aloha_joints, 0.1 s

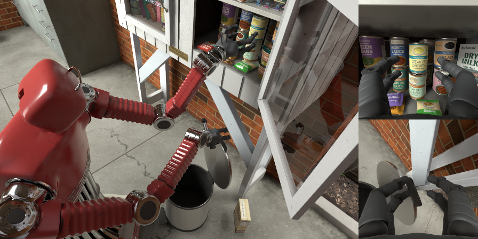R joints 75 -18 -56 59 24 -54 52, 697 291 676, 55 57 -61, 77 -6 64, 38, tips 18 -27 146, 18 27 146, -18 27 146, -18 -27 146. L joints 78 10 2 94 -41 -60 110, 752 486 1104, 69 70 19, 71 -70 0, 78, tips 18 47 147, 18 -47 147, -18 -47 147, -18 47 147. Torso joints 168. Camera 524 -444 1522, -3 71 -71, 100 5 1
[1.361, 0.183, 0.038, 1.638, -0.722, -1.053, 1.915, 0.62, 0.018, 0.047, 0.147, 0.018, -0.047, 0.147, -0.018, -0.047, 0.147, -0.018, 0.047, 0.147, 1.308, -0.313, -0.974, 1.026, 0.427, -0.936, 0.916, 0.30, 0.018, -0.027, 0.146, 0.018, 0.027, 0.146, -0.018, 0.027, 0.146, -0.018, -0.027, 0.146, 0.168]

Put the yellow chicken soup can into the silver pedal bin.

[1.404, 0.209, 0.058, 1.507, -0.720, -0.968, 1.957, 0.62, 0.018, 0.047, 0.147, 0.018, -0.047, 0.147, -0.018, -0.047, 0.147, -0.018, 0.047, 0.147, 1.308, -0.312, -0.974, 1.027, 0.427, -0.937, 0.916, 0.30, 0.018, -0.027, 0.146, 0.018, 0.027, 0.146, -0.018, 0.027, 0.146, -0.018, -0.027, 0.146, 0.168]
